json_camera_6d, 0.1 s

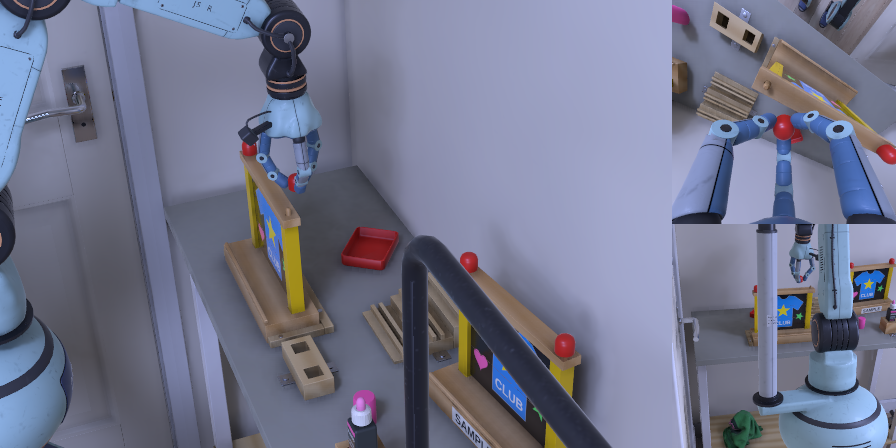R -62 -69 1728, 7 84 53, -34 -48 81, 19, tips 0 -18 146, 15 8 146, -15 8 146. Base. Camera 1100, -5 -85 -53
{"arm": {"position": [-0.062, -0.069, 1.728], "rotation": [-0.939, 0.232, -0.252, -0.336, -0.482, 0.809], "gripper": 0.019, "thumb": [0.000, -0.018, 0.146], "index": [0.015, 0.008, 0.146], "middle": [-0.015, 0.008, 0.146]}, "base": [0.000, 0.000, 0.000]}

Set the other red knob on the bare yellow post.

{"arm": {"position": [-0.073, -0.056, 1.692], "rotation": [-0.941, 0.225, -0.254, -0.334, -0.478, 0.812], "gripper": 0.004, "thumb": [0.000, -0.008, 0.141], "index": [0.003, 0.001, 0.139], "middle": [-0.002, 0.001, 0.139]}, "base": [0.000, 0.000, 0.000]}
